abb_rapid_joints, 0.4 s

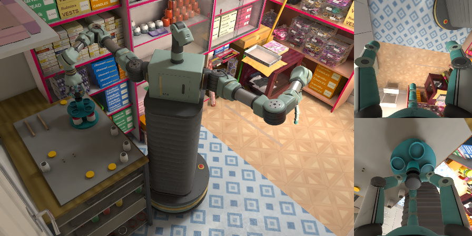R joints 73 132 -73 126 135 -105 -121, 108 -559 212, 1 0 -100, -86 51 0, 29, tips 0 -23 145, 20 11 145, -20 11 145. L joints 101 41 71 115 37 119 72, 49 607 244, 0 0 -100, 0 -100 0, 142, tips 0 82 147, 71 -41 147, -71 -41 147. Torso joints 358. Base. Camera 1243 195 1270, -70 -11 -70, -17 98 3
T_ROB_R: MoveAbsJ [72.9,131.7,-72.5,125.5,135.1,-104.9,-121.3], vmax, fine, tool0;
T_ROB_R: g_MoveTo 29.5;
T_ROB_R: Set_thumb [0.0,-22.6,145.2];
T_ROB_R: Set_index [19.9,11.4,145.0];
T_ROB_R: Set_middle [-19.9,10.9,145.1];
T_ROB_L: MoveAbsJ [101.2,40.7,71.1,115.0,36.8,119.3,71.6], vmax, fine, tool0;
T_ROB_L: g_MoveTo 142.1;
T_ROB_L: Set_thumb [0.0,82.0,146.6];
T_ROB_L: Set_index [71.1,-41.0,146.5];
T_ROB_L: Set_middle [-71.1,-41.0,146.5];
Set_torso [358.4];
Set_base [0.0,0.0,0.0];

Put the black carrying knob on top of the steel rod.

T_ROB_R: MoveAbsJ [72.7,131.2,-72.9,125.5,134.4,-104.8,-121.0], vmax, fine, tool0;
T_ROB_R: g_MoveTo 14.7;
T_ROB_R: Set_thumb [0.0,5.2,129.1];
T_ROB_R: Set_index [-12.1,-9.4,120.0];
T_ROB_R: Set_middle [12.3,-10.5,120.2];
T_ROB_L: MoveAbsJ [101.2,40.7,71.1,115.1,36.8,119.3,71.6], vmax, fine, tool0;
Set_base [0.1,-0.1,0.0];
